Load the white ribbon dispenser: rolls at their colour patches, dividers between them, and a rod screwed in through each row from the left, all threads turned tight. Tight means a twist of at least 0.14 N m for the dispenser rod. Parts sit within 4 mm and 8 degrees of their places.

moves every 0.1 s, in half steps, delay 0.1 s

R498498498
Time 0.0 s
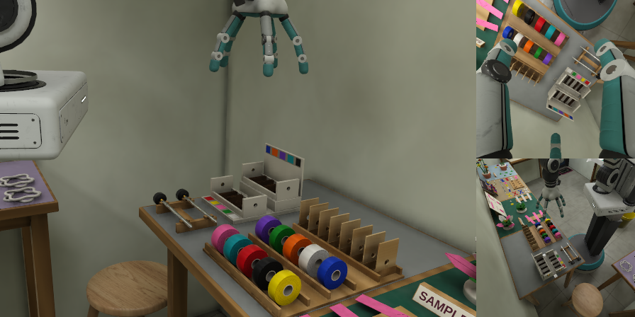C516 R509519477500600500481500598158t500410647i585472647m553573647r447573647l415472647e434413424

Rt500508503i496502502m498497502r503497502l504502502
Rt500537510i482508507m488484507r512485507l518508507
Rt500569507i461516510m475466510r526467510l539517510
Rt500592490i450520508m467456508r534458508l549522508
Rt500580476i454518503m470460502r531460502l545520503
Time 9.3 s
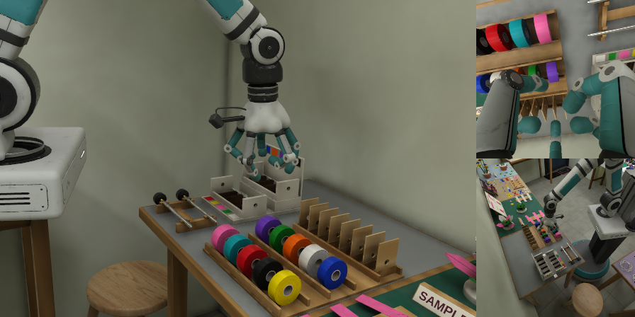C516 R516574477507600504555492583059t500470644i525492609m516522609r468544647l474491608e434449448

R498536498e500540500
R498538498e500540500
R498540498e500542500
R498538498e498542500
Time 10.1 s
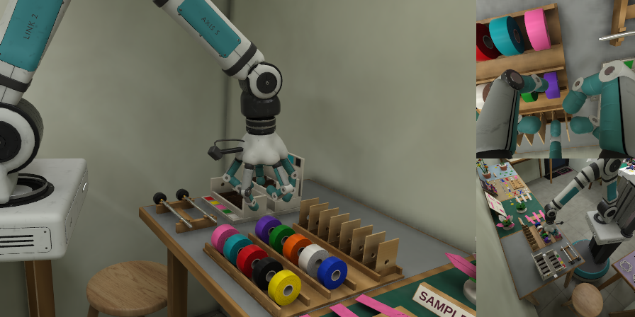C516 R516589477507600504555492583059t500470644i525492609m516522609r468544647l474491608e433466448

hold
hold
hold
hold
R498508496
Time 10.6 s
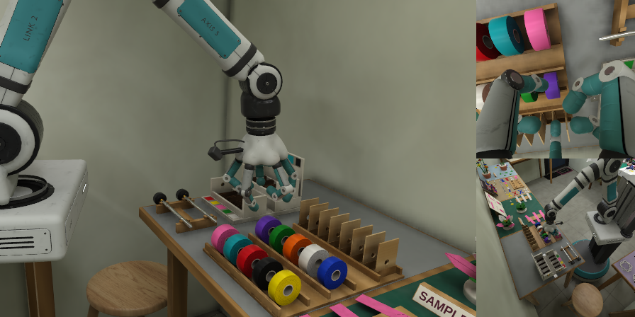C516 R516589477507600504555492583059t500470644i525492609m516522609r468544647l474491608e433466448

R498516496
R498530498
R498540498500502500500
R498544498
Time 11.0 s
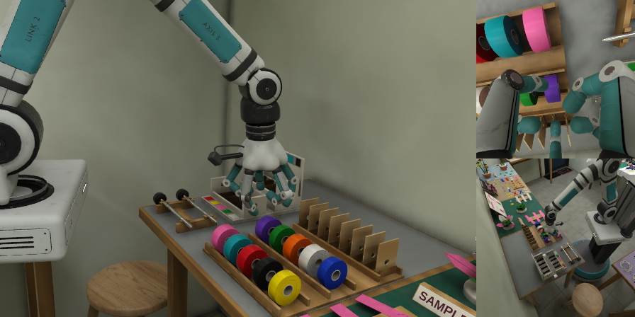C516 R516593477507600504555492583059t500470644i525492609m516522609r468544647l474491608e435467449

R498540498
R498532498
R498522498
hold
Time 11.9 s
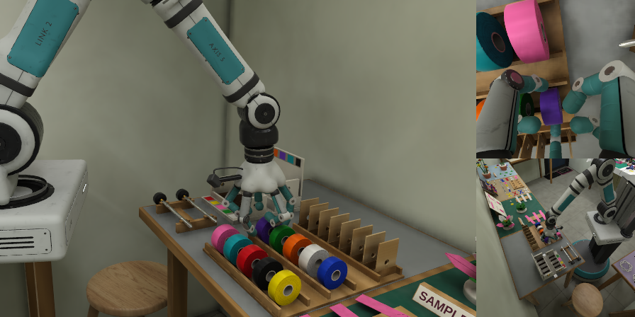C516 R516603477507600504556492583059t500470644i525492609m516522609r468544647l474491608e441470451

Rt500504501
Rt500506499r503496500
Rt500507498
Rt500507498r502497501
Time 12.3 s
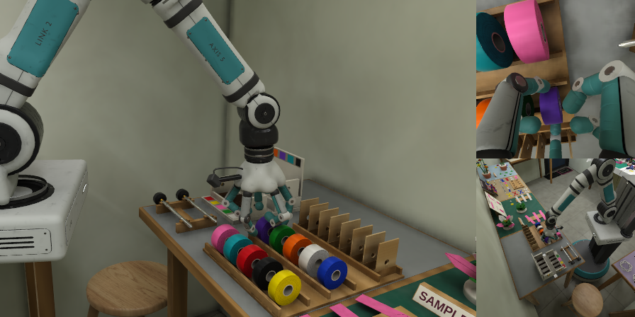C516 R515603477507600504556492583053t500474645i525492609m516522609r470541647l474491608e441470451

Rt500507498r502497501
Rt500509496
Rt500509496
Rt500507497
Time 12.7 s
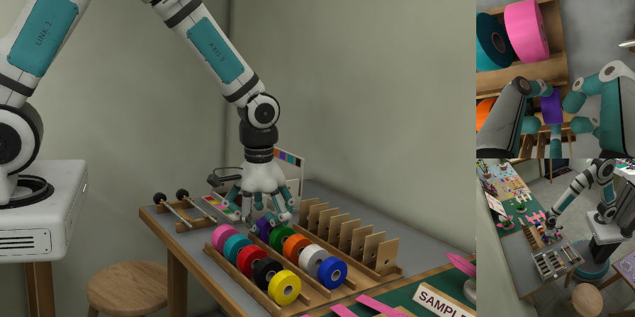C516 R515603477507600504556492583049t500480644i525492609m516522609r470541648l474491608e441470451

Rt500503498
Rt500499499
R498496498t500496500
R498488498
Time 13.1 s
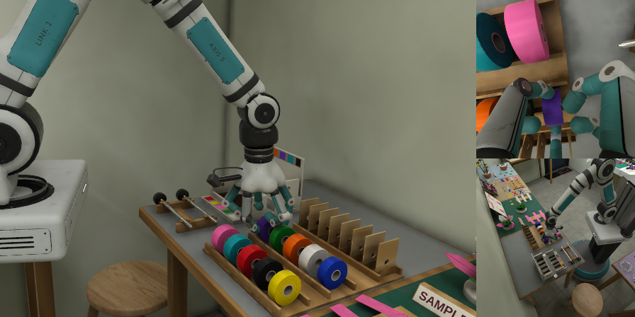C516 R515603477507600504556492583049t500483643i525492609m516522609r470543649l474491608e441470451

R498474498t500503498
R500450496t500507497
R500428500502500498500t500509496
R508420518t500509496
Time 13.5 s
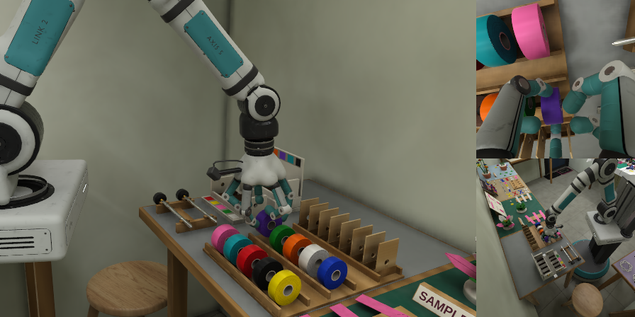C516 R515598477507600504556492583049t500480643i525492609m516522609r471541648l474491608e438468450

R519422540502500496500
R531440565502500494500t500504498
R534458585504500492500
R526472597504498488500
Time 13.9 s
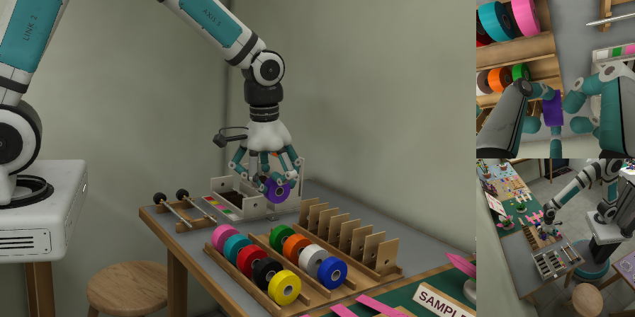C516 R519582485511599506556489582048t500484641i525492609m516522609r469544649l474491608e432466450

R514480600502496482500
R496490602501496476500
R482500602501496472500
R476506601501496468500
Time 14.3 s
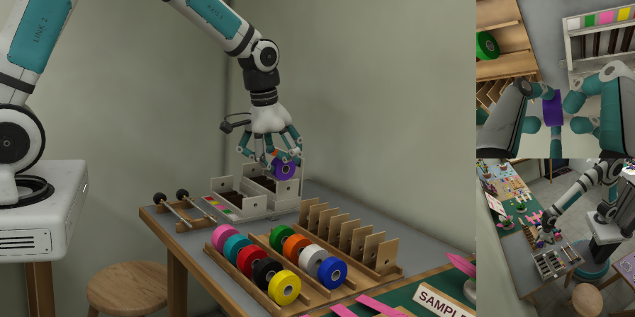C516 R523578507522597507552482583048t500484642i525492609m516522609r469544649l474491608e433468456

R476506599501496468500
R480508590501496474500
R484510574500496480500
R491512548500498488500
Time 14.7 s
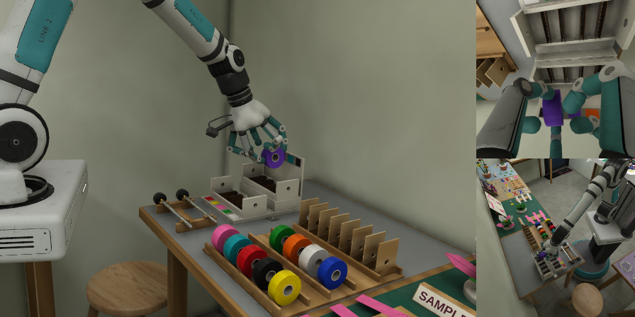C516 R518580529543590508544472585048t500484642i525492609m516522609r469544649l474491608e430469464

R495512526500500494500
R500506508
R500500500502500500500
hold
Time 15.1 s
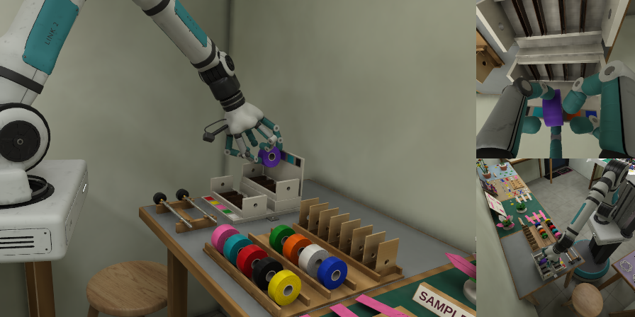C516 R518583536548587508542469585048t500484642i525492609m516522609r469544649l474491608e431471469

hold
R498520496498498498500
R498542494494498496500
R498548496
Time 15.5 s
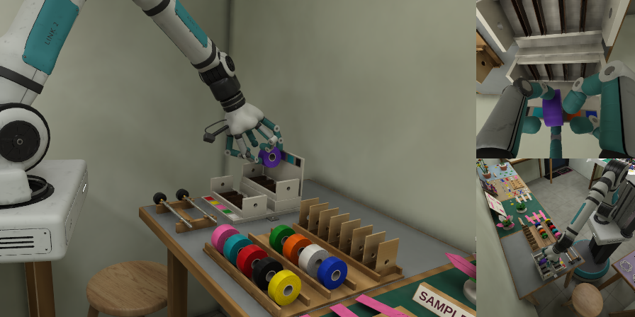C516 R518584536548587508541469586048t500484642i525492609m516522609r469544649l474491608e431471469

R498540498
R498524500500500500500
R496510500
R496500502
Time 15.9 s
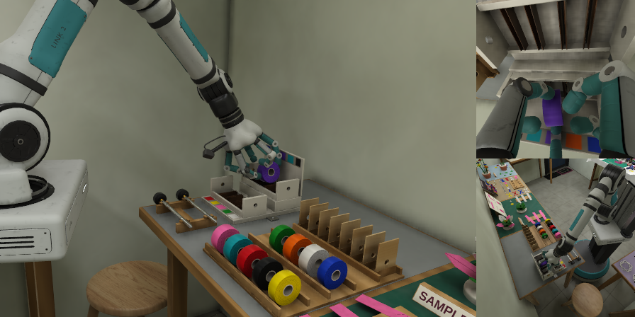C516 R518593536549587506541471586048t500484642i525492609m516522609r469544649l474491608e434474473

R496498504502500502500
R498498498514498508500
R502500490524496515500
R504502486526496515500
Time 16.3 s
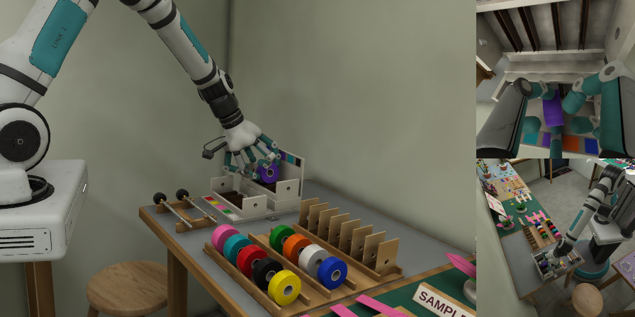C516 R517594537548588508541470586048t500484642i525492609m516522609r469544649l474491608e434474472

R504506490520498510500
R502512494510502504500
R500514496
R498508498
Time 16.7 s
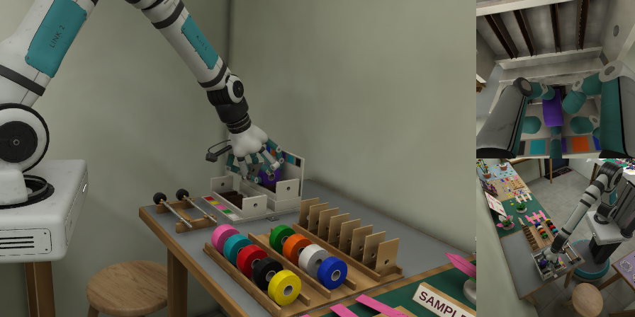C516 R518596535539589522543460581048t500484642i525492609m516522609r469544649l474491608e436473469

hold
hold
Rt500496500r500500499
Rt500495501r498502499
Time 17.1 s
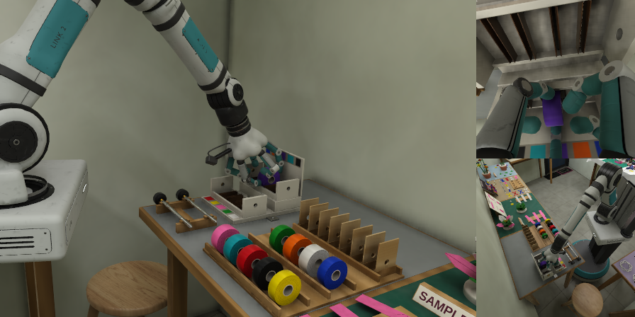C516 R518597535539589522543460581048t500484642i525492609m516522609r469544649l474491608e437473469

hold
Rt500495500r498501499
Rt500495500
Rt500495500r499500499
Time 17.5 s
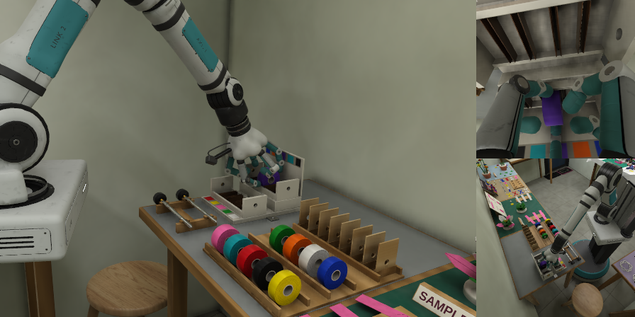C516 R518597535539589522543460581052t500480642i525492609m516522609r468544648l474491608e437473469

Rt500493502
Rt500492503
Rr500501501
Rr501500501
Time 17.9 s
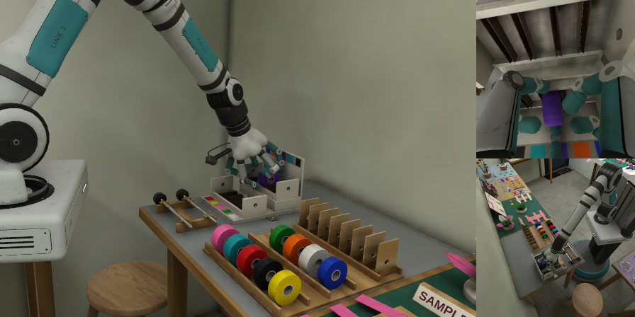C516 R518597535540589522543460581056t500473643i525492609m516522609r468544647l474491608e437473469

Rr502499501
Rr502499501
Rr501500500
R496488496t500499501r499500500
R494476492
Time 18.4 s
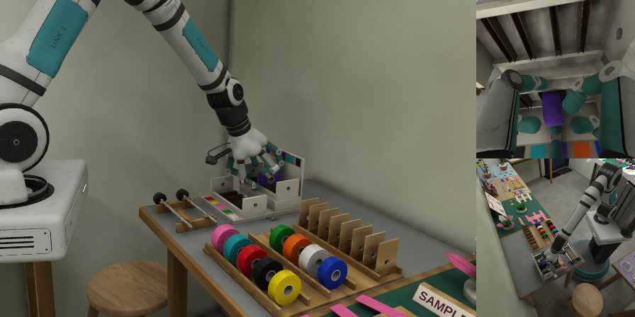C516 R518597535540589522543460581059t500468645i525492609m516522609r469544648l474491608e437473469

R494460482498500504500r499501499
R497452468496502510500t500501500r499501499
R505458444490504520500t500501499
R510472422485502530500
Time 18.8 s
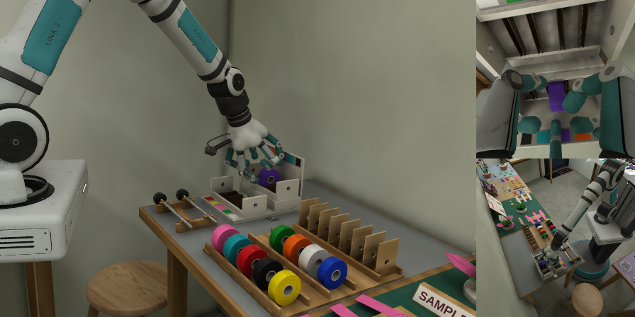C516 R517590532537591521545463581060t500467646i525492609m516522609r468544647l474491608e434470465

R512480410483502534500
R512482406485504532500
R512488400487504526500
R512494394490502518500
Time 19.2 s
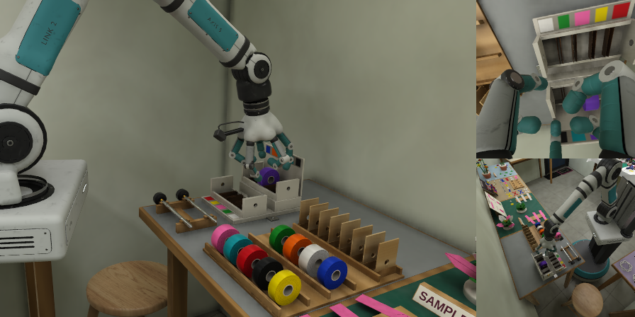C516 R520585514516598509553483583060t500468645i525492609m516522609r468545647l474491608e437470460

R514502392
R514508392498500502500
R512510392
R512508394
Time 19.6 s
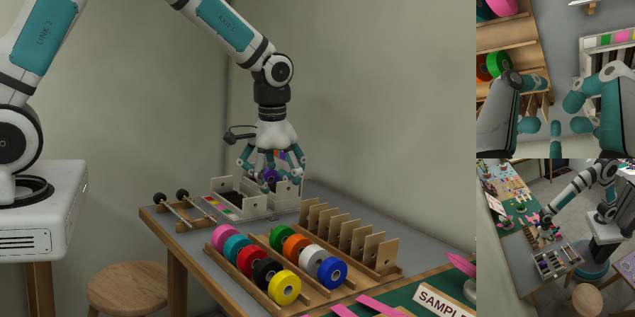C516 R523586491508600505555492583060t500468645i525492609m516522609r468545647l474491608e438469453

R512510394
R512510396
R512508406
R510506420
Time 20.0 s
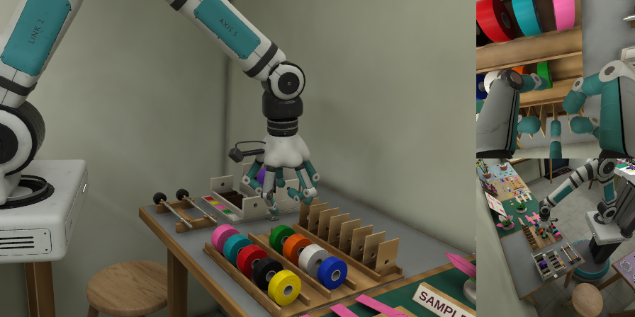C516 R526588471507600505555491583060t500468645i525492609m516522609r468545647l474491608e439469446

R505504444
R503502466
R500500484
hold
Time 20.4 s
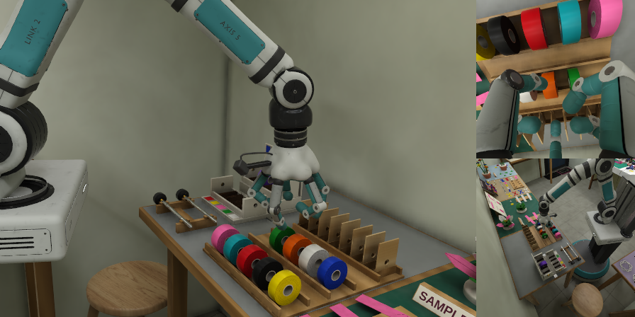C516 R528589456508600505555491583060t500468645i525492609m516522609r468545647l474491608e440469443

hold
hold
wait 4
R500506500t500502499
R500516500
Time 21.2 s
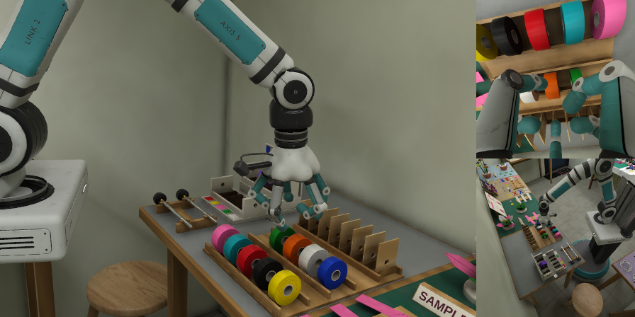C516 R528589455508600505555492583060t500468645i525492609m516522609r468545647l474491608e440469443

R498530498
R498538498500502500500
R498542498
R498542500
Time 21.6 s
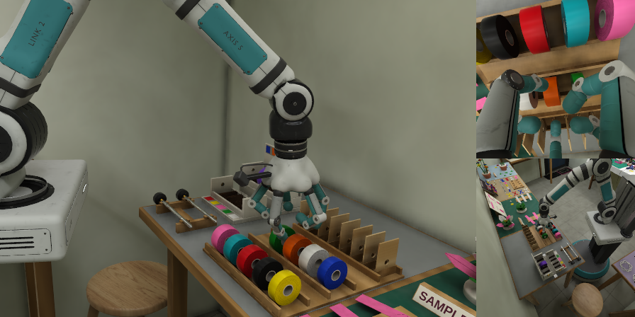C516 R528595455508600505555492583059t500470644i525492609m516522609r468545647l474491608e444471443

R498532500
R498520500
R498508498
hold
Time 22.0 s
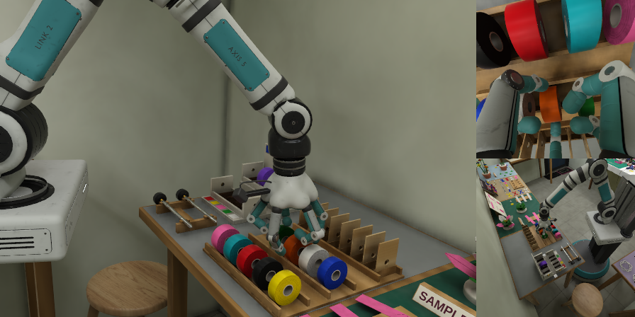C516 R528602455507600505556492583059t500470644i525492609m516522609r468545647l474491608e448473444

hold
hold
Rt500504501r503495500
hold
Rt500504501
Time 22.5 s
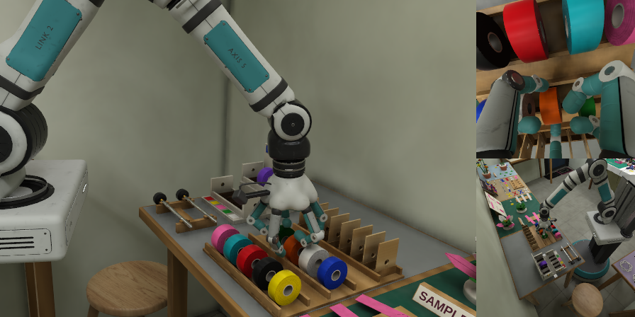C516 R528603455508600505556492583056t500472645i525492609m516522609r469543647l474491608e448473444

Rt500506500r503496500
Rt500507499r503496500
Rt500507498r503496500
Rt500509496r503496500
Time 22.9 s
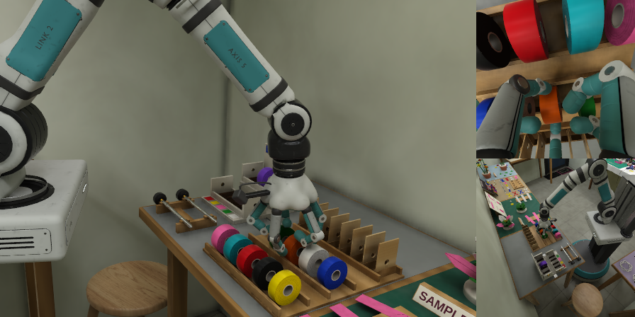C516 R528603455508600505556492583050t500477645i525492609m516522609r471540647l474491608e448473444

Rt500510496
Rt500510496
Rt500506497
Rt500501499
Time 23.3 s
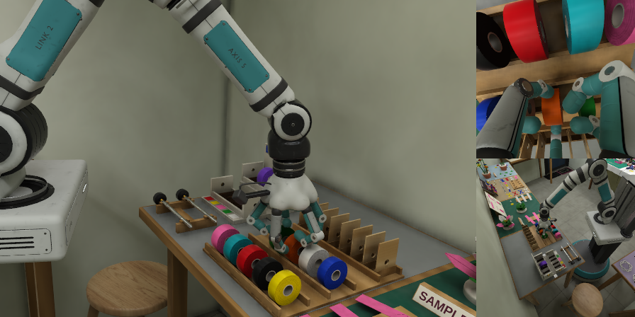C516 R528603455508600505556492583048t500483643i525492609m516522609r470543648l474491608e448473444

Rt500497500
hold
R498488498
R498476498t500503498
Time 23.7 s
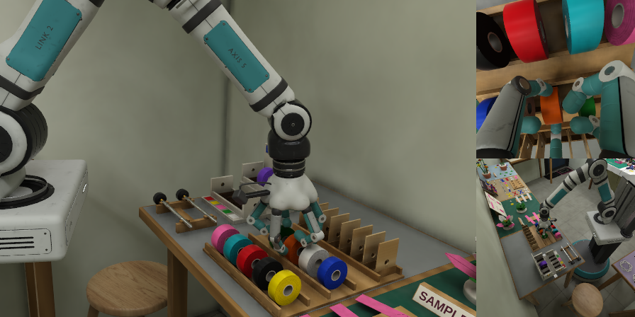C516 R528603455508600505556492583049t500479644i525492609m516522609r472540648l474491608e448473444

R498454498t500506497
R498436500t500508496
R498426514t500508496
R495428536
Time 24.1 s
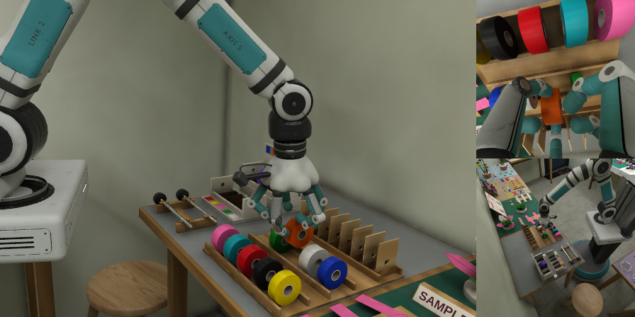C516 R528592456508600505556492583048t500481643i525492609m516522609r471541648l474491608e443470443

R495448564500500498500
R494468586502500496500
R492478598504500496500
R492480600504500496500
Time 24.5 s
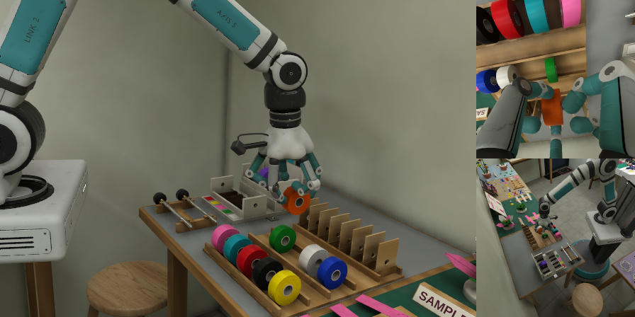C516 R527583471510599505555490583048t500483642i525492609m516522609r470543648l474491608e437468446

R492480598504500496500
R492480596504500494500
R486484598502498490500
R482490598502498486500
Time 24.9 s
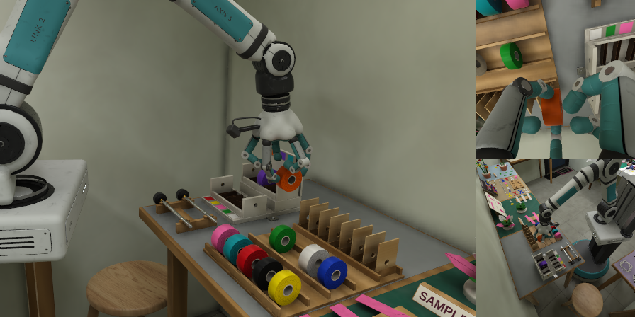C516 R525579493514599507555487582048t500483642i525492609m516522609r470543648l474491608e435468452

R478496598502498482500
R474500595500496480500
R472502595500496478500
R470504595501496476500
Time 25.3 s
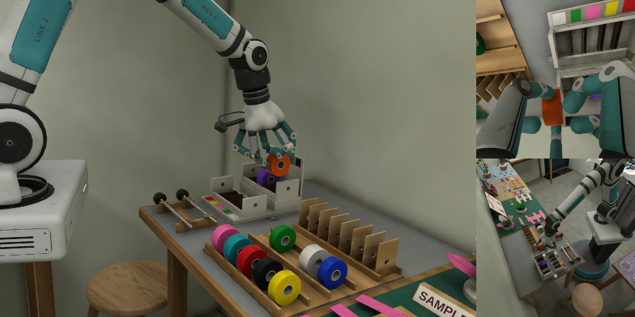C516 R521578512525597507552480583048t500483642i525492609m516522609r470543648l474491608e432468458

R470506595501496476500
R472506593501496476500
R476506581500498480500
R483508564500498484500
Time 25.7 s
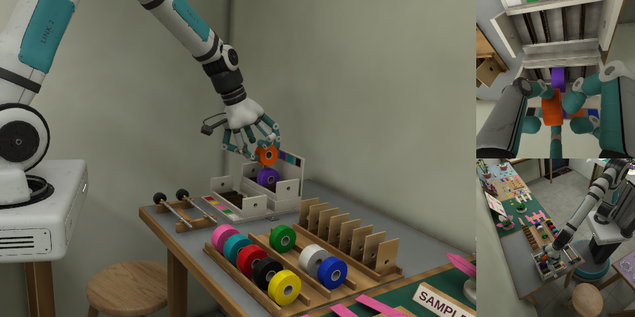C516 R515580533541591508545472585048t500483642i525492609m516522609r470543648l474491608e429469465

R491510542
R498510522
R500504506
R498500500
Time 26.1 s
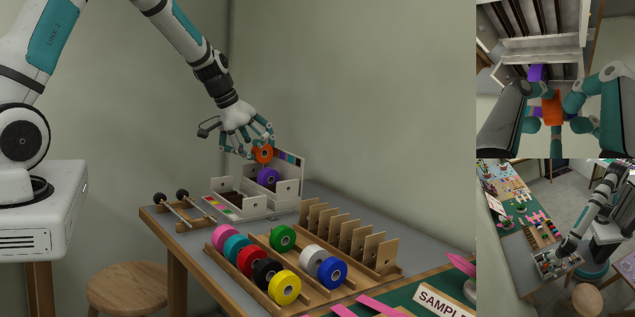C516 R513582544547588508542469585048t500483642i525492609m516522609r470543648l474491608e430472472

R498498498500500498500
hold
hold
hold
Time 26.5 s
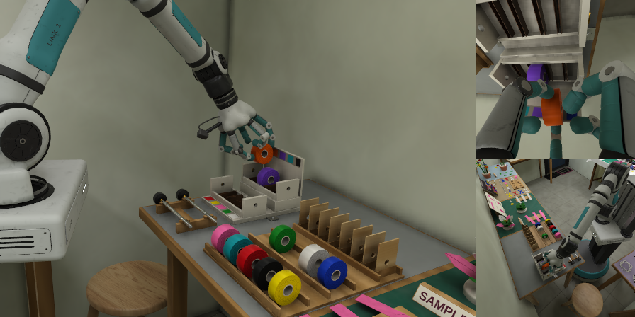C516 R513582544548587508542469585048t500483642i525492609m516522609r470543648l474491608e430472472

hold
R498496496
hold
hold
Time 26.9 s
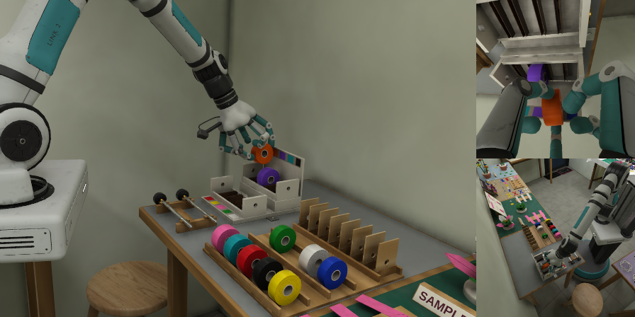C516 R513582544548587508542469585048t500483642i525492609m516522609r470543648l474491608e430472472

hold
R498520498498500500500
R498542496498498498500
R498548498498498498500
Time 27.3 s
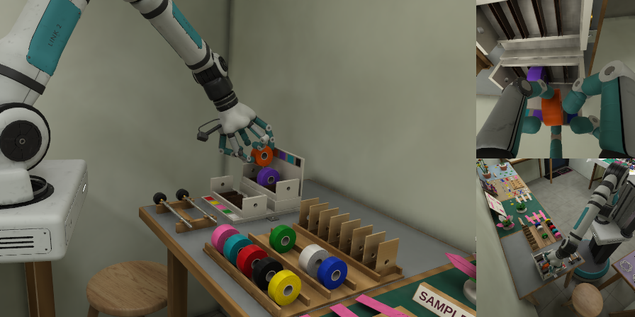C516 R513586544548587507542470586048t500483642i525492609m516522609r470543648l474491608e430472473

R498538498
R498522500
R498510500
R496502502
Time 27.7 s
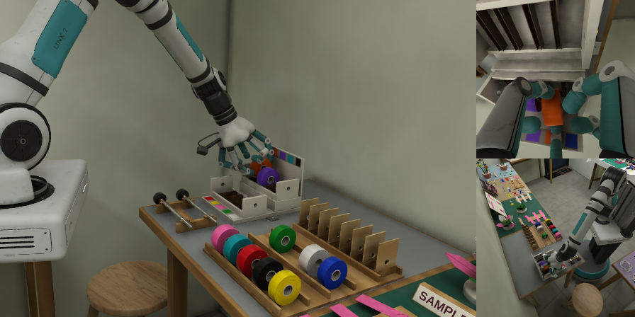C516 R513593544549587507541470586048t500483642i525492609m516522609r470543648l474491608e433475476

R494498504502500502500
R498498498514498508500
R502498490526496515500
R504502486526496515500
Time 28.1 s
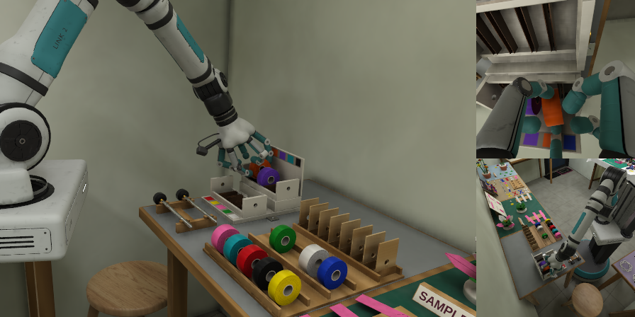C516 R513594544545588513541466584048t500483642i525492609m516522609r470543648l474491608e433475475

R504506490518500510500
R502510494510502504500
R500514496
hold
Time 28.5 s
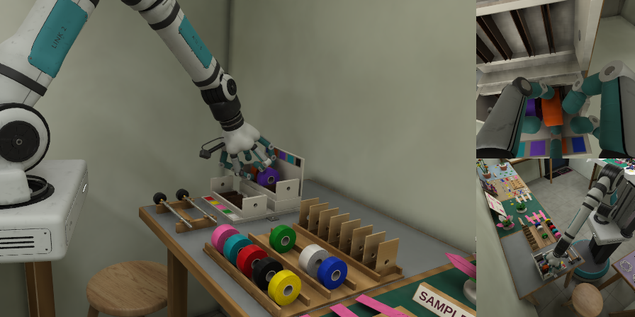C516 R514596543539589524544460580048t500483642i525492609m516522609r470543648l474491608e435474472

hold
hold
hold
Rt500496500r498502500
Rt500495501r497502499
